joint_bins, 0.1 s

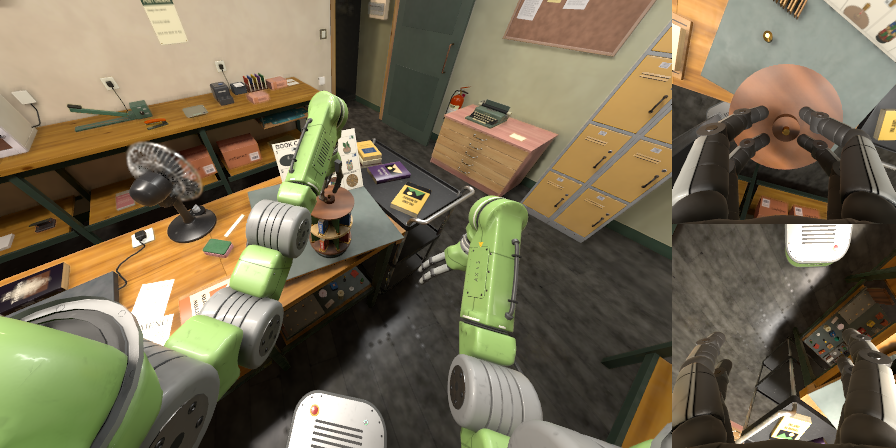R joints 7 -25 97 46 109 160 12, 468 -248 217, 0 0 -100, 0 100 0, 126, tips 18 -74 147, 18 74 147, -18 74 147, -18 -74 147. L joints -7 46 52 18 114 150 -83, 662 144 320, 4 7 -100, 89 -45 0, 33, tips 18 24 147, 18 -25 146, -18 -25 147, -18 24 147. Torso joints 848. Base. Head 10 48. Camera 112 12 792, 66 12 -75, 17 -98 0

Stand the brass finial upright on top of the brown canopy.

128 128 128 128 128 128 128 255 128 128 128 128 128 128 128 128 128 128 128 128 135 131 127 126 133 123 116 54 128 128 128 128 129 128 128 129 128 128 127 128 128 128 128 128 128 128
